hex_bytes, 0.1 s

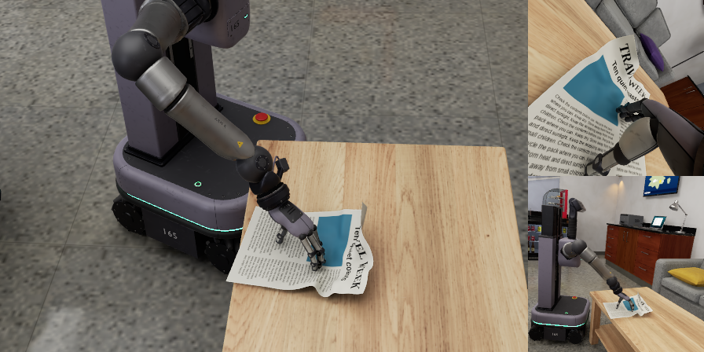R 12 1258 1182, -2 100 -6, 79 -2 -61, 81, tips 13 -10 103, 17 89 104, 4 90 105, -10 90 102. Camera 1699, -3 67 74, 100 5 0

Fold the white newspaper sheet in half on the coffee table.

7F77BF8057F780279E000800800800800800800800800800800800800
